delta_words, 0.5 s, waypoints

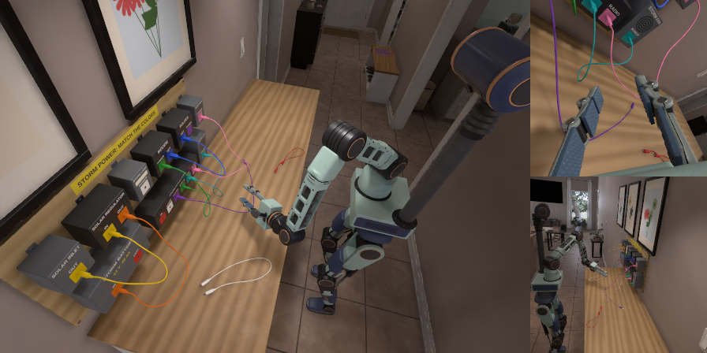R -22 815 690, -58 24 78, 20 -89 41, 50. Base. Camera 992, 5 71 70, 100 -7 0

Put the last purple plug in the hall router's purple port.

R right 70 away 110 tipnear 17 cw 8 tipleft 9 B500500500
